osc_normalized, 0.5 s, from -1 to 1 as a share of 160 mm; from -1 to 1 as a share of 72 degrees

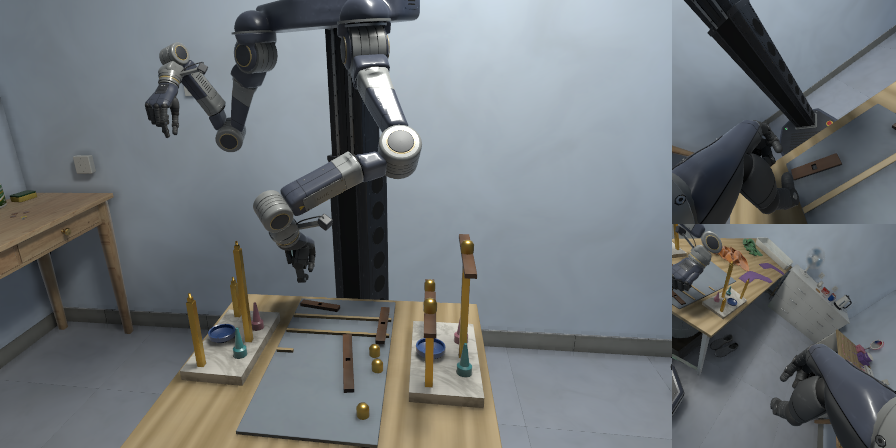R 332 -328 400, -1 -1 -100, 86 50 -1, 15, tips 15 26 124, 15 68 125, 6 43 74, -10 41 66, -21 39 59. L 333 218 89, -3 6 -100, 86 51 1, 19, tips 17 -24 106, 17 -71 107, 6 -44 74, -10 -40 66, -22 -39 60. Base. Camera 1044 996 605, -68 -65 -34, -67 74 -5

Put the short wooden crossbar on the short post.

[0.001, -0.002, -0.001, 0.000, 0.000, 0.000, 0.69, 0.000, 0.000, 0.000, 0.000, 0.000, 0.000, 0.000, 0.000, 0.000, 0.000, 0.000, 0.000, 0.000, 0.000, 0.000, -0.031, -0.007, -0.245, -0.045, -0.020, -0.136, 0.61, 0.000, 0.000, 0.000, 0.000, 0.000, 0.000, 0.000, 0.000, 0.000, 0.000, 0.000, 0.000, 0.000, 0.000, 0.000, 0.000, 0.000, 0.000]
